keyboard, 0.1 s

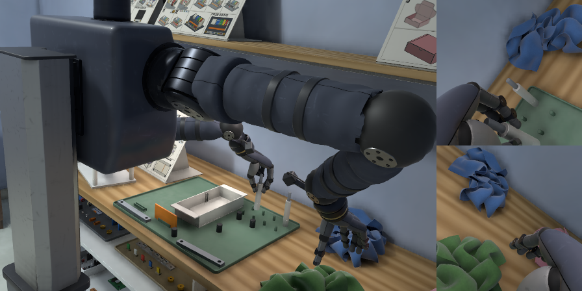R 302 501 805, 0 100 0, 78 0 62, 96, tips 15 -12 123, 21 106 124, 4 106 125, -13 107 122, -28 104 102. L 167 516 1169, 1 100 1, -94 1 -33, 8, tips 15 -36 123, 24 -59 125, 5 -59 125, -10 -41 57, -22 -41 51. Base. Camera 653, 2 31 95, 100 -8 0

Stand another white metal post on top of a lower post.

L> a21 r3 w8 q4 x8 thumb 0 1 1 index 0 -1 1 ring 0 -1 -1
